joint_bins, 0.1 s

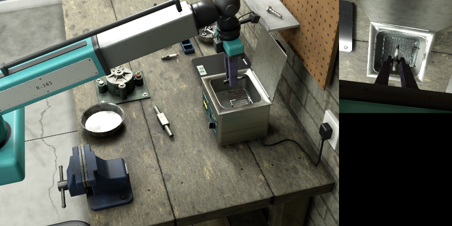R joints -1 102 246 0 -98 1, 820 11 189, 8 0 -100, 0 -100 0, 23. Torso joints 671. Camera 415 -1085 1109, 13 73 -67, 97 -23 -6

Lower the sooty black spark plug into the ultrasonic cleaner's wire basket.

128 126 129 128 128 128 0 128
